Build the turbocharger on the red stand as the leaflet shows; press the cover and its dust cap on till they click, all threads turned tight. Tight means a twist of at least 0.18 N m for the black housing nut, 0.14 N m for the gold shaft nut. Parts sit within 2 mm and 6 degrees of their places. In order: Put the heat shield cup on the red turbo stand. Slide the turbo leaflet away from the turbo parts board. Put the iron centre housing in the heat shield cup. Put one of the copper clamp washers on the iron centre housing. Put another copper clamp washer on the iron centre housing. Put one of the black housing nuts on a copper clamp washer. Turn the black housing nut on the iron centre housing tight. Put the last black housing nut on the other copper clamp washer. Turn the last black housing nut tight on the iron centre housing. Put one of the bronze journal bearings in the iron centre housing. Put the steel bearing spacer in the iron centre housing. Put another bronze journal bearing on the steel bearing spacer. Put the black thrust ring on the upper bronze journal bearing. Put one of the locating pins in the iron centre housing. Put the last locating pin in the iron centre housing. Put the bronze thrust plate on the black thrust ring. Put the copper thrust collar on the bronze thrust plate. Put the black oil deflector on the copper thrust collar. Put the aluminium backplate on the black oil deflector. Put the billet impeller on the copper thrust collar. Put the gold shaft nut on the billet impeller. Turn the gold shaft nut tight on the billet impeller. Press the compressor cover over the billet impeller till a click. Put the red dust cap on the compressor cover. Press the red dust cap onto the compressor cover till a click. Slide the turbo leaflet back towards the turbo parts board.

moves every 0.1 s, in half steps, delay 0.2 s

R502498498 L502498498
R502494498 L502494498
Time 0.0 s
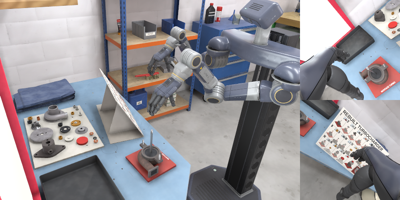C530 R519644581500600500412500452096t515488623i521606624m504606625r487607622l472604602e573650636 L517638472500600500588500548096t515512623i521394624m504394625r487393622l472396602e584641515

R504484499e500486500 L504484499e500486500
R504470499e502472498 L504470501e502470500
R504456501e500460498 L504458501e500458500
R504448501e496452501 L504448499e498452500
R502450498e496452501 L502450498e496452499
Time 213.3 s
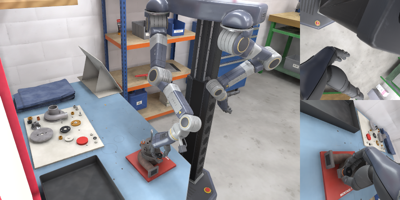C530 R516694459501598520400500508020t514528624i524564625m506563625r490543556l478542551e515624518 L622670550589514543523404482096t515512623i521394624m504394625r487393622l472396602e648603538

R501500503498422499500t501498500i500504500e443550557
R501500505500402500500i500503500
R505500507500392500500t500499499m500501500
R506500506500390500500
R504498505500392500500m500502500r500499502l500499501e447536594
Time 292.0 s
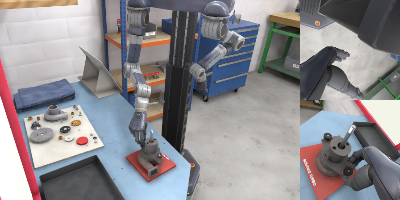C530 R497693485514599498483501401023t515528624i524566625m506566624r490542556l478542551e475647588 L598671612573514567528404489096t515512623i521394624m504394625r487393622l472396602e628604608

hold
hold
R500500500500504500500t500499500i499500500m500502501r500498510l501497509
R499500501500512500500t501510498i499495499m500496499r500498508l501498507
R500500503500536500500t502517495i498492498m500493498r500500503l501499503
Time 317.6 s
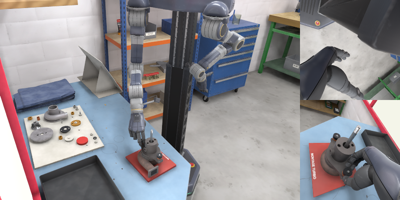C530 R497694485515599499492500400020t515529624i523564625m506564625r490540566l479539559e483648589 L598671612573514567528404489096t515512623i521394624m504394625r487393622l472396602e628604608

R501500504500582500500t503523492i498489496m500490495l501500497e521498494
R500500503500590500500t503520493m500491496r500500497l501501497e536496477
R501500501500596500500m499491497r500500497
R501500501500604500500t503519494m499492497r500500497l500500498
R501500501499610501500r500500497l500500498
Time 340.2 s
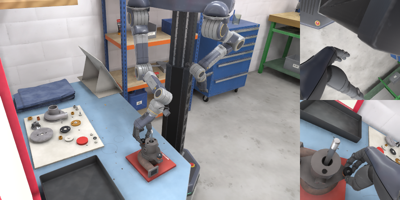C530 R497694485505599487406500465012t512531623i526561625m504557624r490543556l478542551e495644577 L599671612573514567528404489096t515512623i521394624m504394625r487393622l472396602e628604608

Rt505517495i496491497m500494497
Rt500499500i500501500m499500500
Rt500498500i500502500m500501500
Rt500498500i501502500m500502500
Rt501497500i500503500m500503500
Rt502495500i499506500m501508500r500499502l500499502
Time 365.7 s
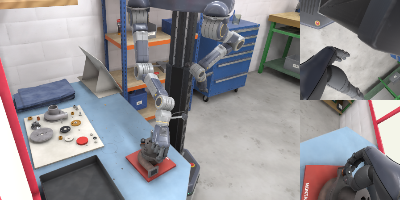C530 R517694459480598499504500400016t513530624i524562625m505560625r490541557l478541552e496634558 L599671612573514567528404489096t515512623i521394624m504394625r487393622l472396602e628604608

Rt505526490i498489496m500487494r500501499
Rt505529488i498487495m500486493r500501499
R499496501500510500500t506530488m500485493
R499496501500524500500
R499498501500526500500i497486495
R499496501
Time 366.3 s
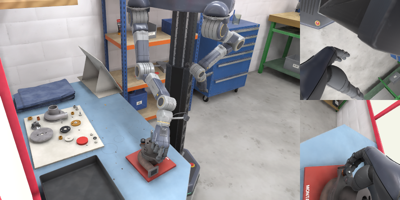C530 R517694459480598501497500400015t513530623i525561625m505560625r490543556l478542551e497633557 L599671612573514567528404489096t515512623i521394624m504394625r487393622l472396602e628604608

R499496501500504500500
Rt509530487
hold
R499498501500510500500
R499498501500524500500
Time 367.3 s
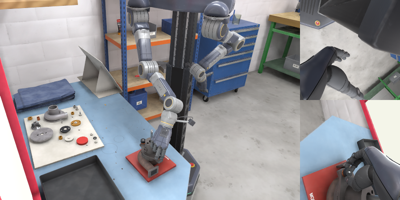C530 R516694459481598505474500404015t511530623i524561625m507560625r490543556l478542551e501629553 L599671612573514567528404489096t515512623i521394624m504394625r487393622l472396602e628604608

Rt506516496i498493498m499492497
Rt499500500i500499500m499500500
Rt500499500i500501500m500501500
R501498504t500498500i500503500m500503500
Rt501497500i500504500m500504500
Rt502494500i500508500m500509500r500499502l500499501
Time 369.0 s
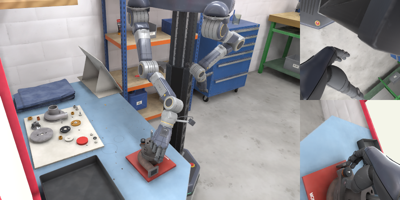C530 R517694459481598505474500404033t515523624i523571625m506571625r490541565l479539559e501629553 L599671612573514567528404489096t515512623i521394624m504394625r487393622l472396602e628604608

R499488501
R499468501
R496448504
R490430507
R481418509
R473414512
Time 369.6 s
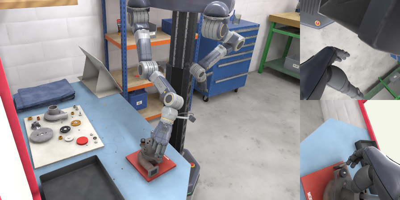C530 R516685459481598505474500404037t515521624i523573625m506572625r490541566l479539559e500631555 L599671612573514567528404489096t515512623i521394624m504394625r487393622l472396602e628604608

R467418514
R467422514
R473430512
R478444509
R487464507
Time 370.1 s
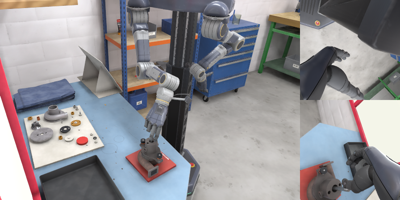C530 R509663462481598505474500404037t515521624i523573625m506572625r490541566l479539559e497632556 L599671612573514567528404489096t515512623i521394624m504394625r487393622l472396602e628604608

R494484505
hold
hold
hold
R497498500
R492494497499504499500
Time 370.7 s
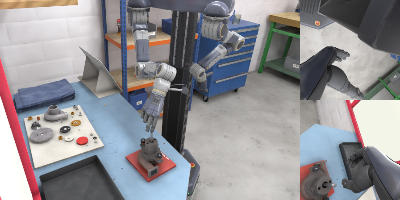C530 R506657463481598505474500404037t515521624i523573625m506572625r490541566l479539559e497632555 L599671612573514567528404489096t515512623i521394624m504394625r487393622l472396602e628604608

R482488492497512494500
R467480487493522490500e478490485
R451472483491532487500e461486479
R436466481489538485500e453482473
R420462481488546484500e443480474
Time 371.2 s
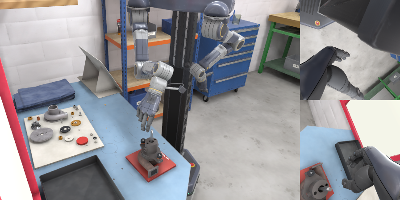C530 R500652460489599503458498409037t515521624i523573625m506572625r490541566l479539559e492630552 L599671612573514567528404489096t515512623i521394624m504394625r487393622l472396602e628604608

R403460484487552483500e433474475
R389460489484558482500e423472479
R374462497484562485500e414468484
R361464509483564488500e410466491
R355466520483566491500e408464501
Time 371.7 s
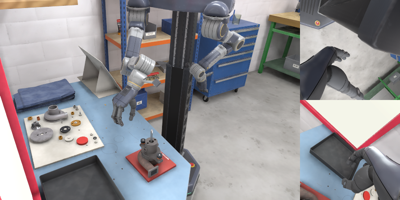C530 R472642455503600491419497442037t515521624i523573625m506572625r490541566l479539559e473623545 L599671612573514567528404489096t515512623i521394624m504394625r487393622l472396602e628604608

R353472533483568494500e408464509
R354476543485566498500e413464518
R364480550486562499500e421466524
R376484555487556501500e431468526
R393486555490548504500e442472526
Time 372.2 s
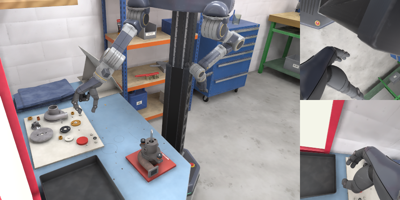C530 R432635463497597475400497502037t515521624i523573625m506572625r490541566l479539559e448613549 L598671612573513567527404489096t515512623i521394624m504394625r487393622l472396602e628604608

R416488551493540504500e454476524
R439492540494530503500e465482518
R462494527497518503500e480490513
R483498513e491496505
hold
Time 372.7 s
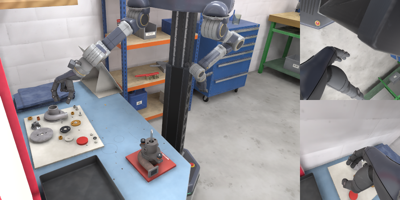C530 R409633475485595471406496535037t515521624i523573625m506572625r490541566l479539559e436607555 L598671612573514567527404489096t515512623i521394624m504394625r487393622l472396602e628604608

hold
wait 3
R504498502
hold
hold
R501498501500502500500
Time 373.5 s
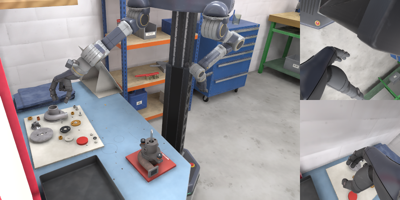C530 R409633475485595472407496535037t515521624i523573625m506572625r490541566l479539559e436607555 L598671612573513567527404489096t515512623i521394624m504394625r487393622l472396602e628604608

B501503496
B504509486
B509519473
R506498497 B514528460
B517536449
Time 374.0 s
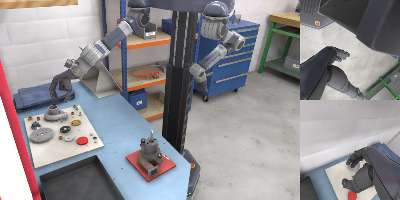C530 R407633478484595472408496539037t515521624i523573625m506572625r490541566l479539559e438607556 L600670609575513565527404489096t515512623i521394624m504394625r487393622l472396602e631604601

B521542440
B523546434
B525548429
B526549427
B526549428
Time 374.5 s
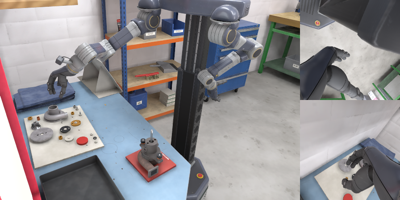C530 R399632489478595476419495558037t515521624i523573625m506572625r490541566l479539559e446607560 L616671575587514547524404483096t515512623i521394624m504394625r487393622l472396602e644604558

B524547431
B522543437
B519537445
B515531455
B511523467
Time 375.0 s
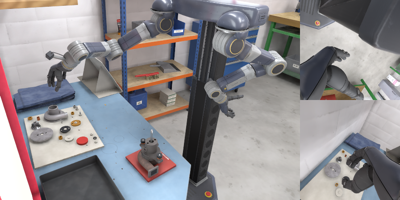C530 R392632506473595483437495577037t515521624i523573625m506572625r490541566l479539559e455607562 L624671532597514522519405477096t515512623i521394624m504394625r487393622l472396602e647604510

B507514480
hold
hold
hold
hold
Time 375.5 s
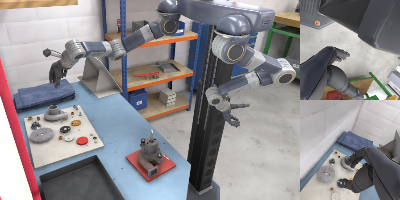C530 R390633512471595486444495582037t515521624i523573625m506572625r490541566l479539559e458607563 L624671517598513514517404475096t515512623i521394624m504394625r487393622l472396602e646604498

hold
hold
hold
hold
hold
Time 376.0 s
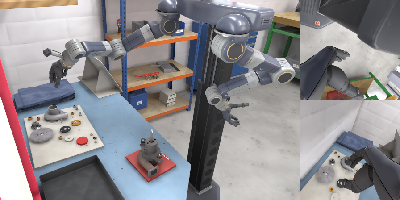C530 R390633512471595486444495582037t515521624i523573625m506572625r490541566l479539559e458607562 L624671518598513514517404476096t515512623i521394624m504394625r487393622l472396602e646604498

hold
R502500500 L502502500
R502508500e500508500 L502508500e500510500
R502520500e500522500 L500522500e500522500
R502532500e500534500 L500534500e500534500
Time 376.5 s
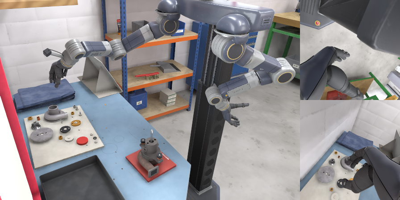C530 R390633512471595485444496582037t515521624i523573625m506572625r490541566l479539559e458608562 L624671518598513514517404476096t515512623i521394624m504394625r487393622l472396602e646604498

R502542500e502542498 L502544500e498542500
R502548500e502544500 L502548500e498544500
R502544500e502542500 L502546500e498544502
R502540500e500540500 L502542502e500542502
R502538500e500540500 L502540502e500540500
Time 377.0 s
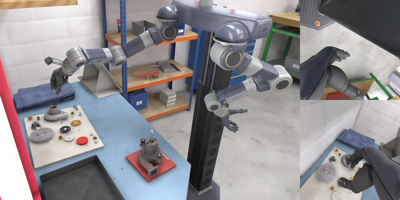C530 R390644512471595486444495582037t515521624i523573625m506572625r490541566l479539559e458619562 L624682518598513514516404476096t515512623i521394624m504394625r487393622l472396602e645616498

R502536500e500540500 L502538500e500540500
R502538500e500540500 L502540500e500540500
R502536500e500540500 L502538500e500540500
R502538500e500540500 L502540500e500540500
R502538500e500540500 L502540500e500542500
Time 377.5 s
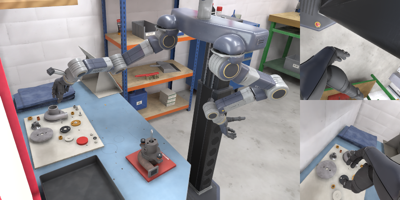C530 R390655512471595485444496582037t515521624i523573625m506572625r490541566l479539559e458630562 L624693518598513514517404476096t515512623i521394624m504394625r487393622l472396602e645627498

R502536500e500540500 L502538500e500540500
R502526502e498536500 L502528500e502534498
R502512500e498520500 L502514500e502520498
hold
hold
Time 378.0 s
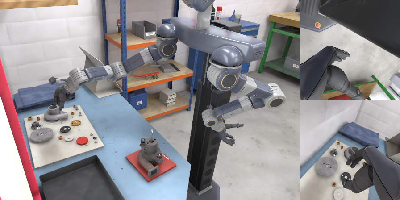C530 R390665512471595485444496582037t515521624i523573625m506572625r490541566l479539559e458640562 L624703518598513514517404476096t515512623i521394624m504394625r487393622l472396602e646636498

hold
R502502502
hold
Rt500499501i500502501m500499500
Rt500491502i498511502m499490494
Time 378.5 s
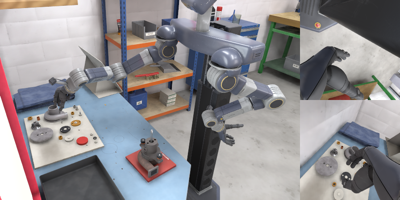C530 R390665512471595485444496582037t515521624i523573625m506572625r490541566l479539559e458640562 L624703518598513514517404476096t515512623i521394624m504394625r487393622l472396602e646636497

Rt500480502i496521502m499478478
Rt500472499i495528499m500473460
Rt501476497i494522497m501484461
Ri495512497m501495476
Rm501498491
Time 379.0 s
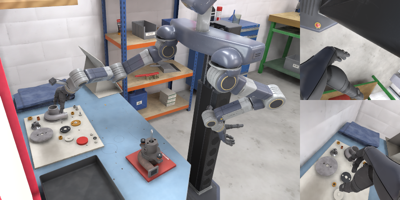C530 R390665512471595485444496582060t515497625i519598626m505546594r490541566l479539559e458640562 L624703518598514514517404476096t515512623i521394624m504394625r487393622l472396602e646636497

Rm500499494
Rt499500500i500497501
R502518500t500508501i500486501
R500552500t500511501i500484501
R498580500t500513501i500487500
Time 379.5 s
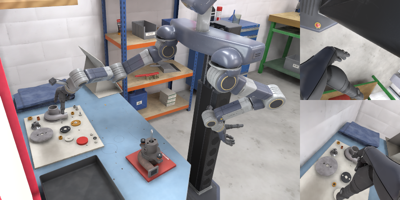C530 R390665512471595485444496582070t515488623i515604624m506544575r490541566l479539559e458640562 L624703518598514514517404476096t515512623i521394624m504394625r487393622l472396602e646636497

R496594499t500512500i500488500
R497600497t500512500i500487500e519528498
R496600499t500512500i500487500e515522495
R496586499t500512500i500488500
R498568500500498502500t500511500i500496500
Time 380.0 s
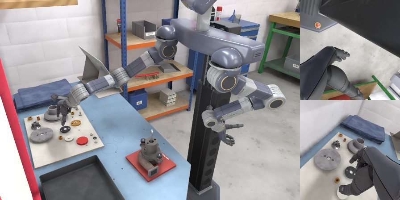C530 R389690512471595486444495582039t515508624i515579625m506544574r490541566l479539559e463648561 L624703518598514514517404476096t515512623i521394624m504394625r487393622l472396602e646636497

R500542500t500509500i500496500
R502516500t500501500i500496500
Rt501513497i502482496m500500498r500500498l500500498
Rt500502500i500498500m500500501r500499500l500500501
Rt501516497i501488497m500500499r500500499l500500499
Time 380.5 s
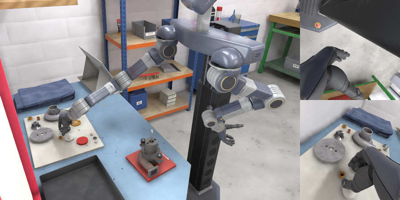C530 R388703511471594485443495582022t515520624i515570625m506544574r490541566l479539559e465651560 L624703518598514514517404476096t515512623i521394624m504394625r487393622l472396602e646636497

R498508500t500497501i499505502m500500501r500500501l500500501
R494522499t500504499i500497499m500500499r500500499l500500499
R492528498t499494502i499508502m500500501r500500501l501500501
R492526500498502500500t499497501i499506501
R494522501
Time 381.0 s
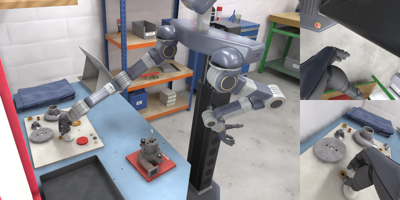C530 R387706511471595485443495582009t516528623i516562624m506544573r490540565l478539559e466651557 L624703518598513514517404476096t515512623i521394624m504394625r487393622l472396602e646636497

R496518501500500500500
R498512500
R500506500
hold
hold
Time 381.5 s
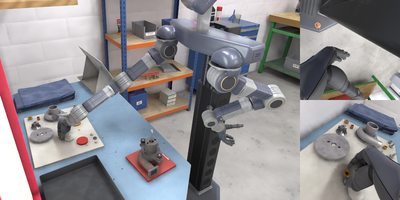C530 R386712511471595485443496582016t515525624i515568625m506544574r490540566l479539560e466650555 L624703518598514514517404476096t515512623i521394624m504394625r487393622l472396602e646636497

Rt500502500i500499500
Rt500506500i500495500
hold
Rt500505500i500495500
Rt500504500i500495500
Rt500499500i500497500
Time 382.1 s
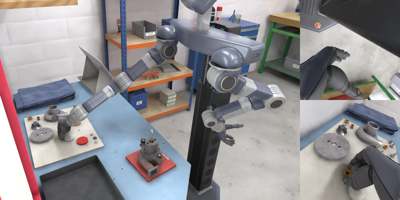C530 R386712511471595485443496582009t515530624i515564626m506544574r490540566l479539560e466650555 L624703518598513514517404476096t515512623i521394624m504394625r487393622l472396602e646636497

Rt501506498i501494498m500500499l500500499
Rt501512496i502489496m500500497r500500497l500500498
Rt501517495i502486495l500500497
R502490500m500500497r500500497l501500497
R502476500t502516495i502486495m500500497r500500497
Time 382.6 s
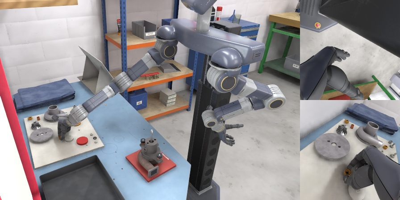C530 R386712511471595485443496582006t515532624i516561625m506544572r490540564l479539558e466650555 L624703518598513514517404476096t515512623i521394624m504394625r487393622l472396602e646636497

R506452499500496500500m500500497r500500497l501501497
R515428497500490500500m500500497r500500497e490498537
R532418493500482500500e493504550
R552422487500472500500m500500497r500501497l500500498e502514554
R561426485500464500500e507516553
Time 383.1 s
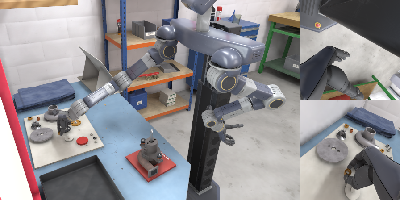C530 R388699510472594483439496579005t514532624i515561625m506544568r490540560l479540554e465651562 L624703518598513514517404476096t515512623i521394624m504394625r487393622l472396602e646636497

R561426483500462500500e506510546
R564428482500464500500m500500497r499501498l500501499e504506536
R562428481500464500500e499500531
R562428481500462500500
R564430482500462500500m500501499r500501499l500501499
